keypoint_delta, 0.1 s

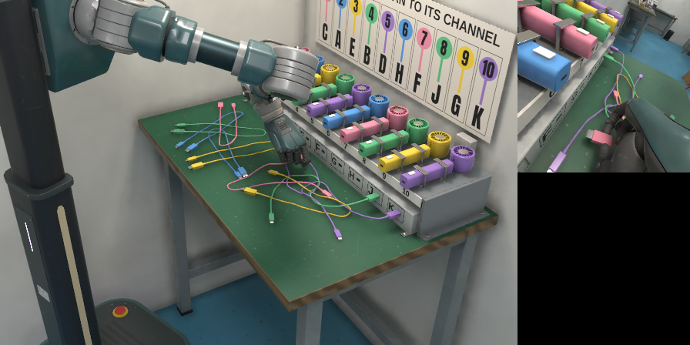R 104 868 1363, 21 97 15, 48 3 -88, 3, tips 15 35 105, 19 60 108, 7 46 61, -10 44 55, -22 42 50. Base. Camera 892, 0 55 83, 100 0 0

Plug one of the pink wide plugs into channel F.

R498501499502500496497500504t503507497i501491495m500499501r500500500l501499501 B500500500
